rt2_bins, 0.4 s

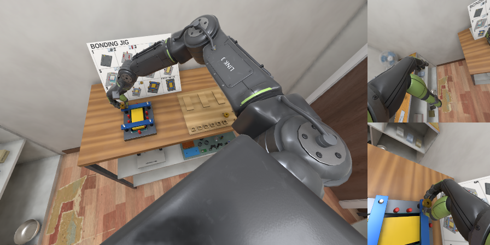R 610 -56 77, 0 0 -100, 73 68 -1, 20, tips 14 27 124, 24 62 125, 6 63 125, -10 43 56, -22 42 51. L 402 371 477, 0 0 -100, -100 0 0, 96, tips 15 12 123, 21 -106 124, 4 -106 125, -13 -107 122, -28 -104 102. Base. Head -37 56. Camera 80 -41 580, 44 -33 -83, -60 -80 0

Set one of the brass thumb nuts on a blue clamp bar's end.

0 128 127 128 127 127 61 241 129 128 129 128 128 128 128 128 128 128 128 128 128 128 128 128 128 128 128 128 128 0 128 128 128 128 128 128 128 128 128 128 128 128 128 128 128 128 128 128 128 128
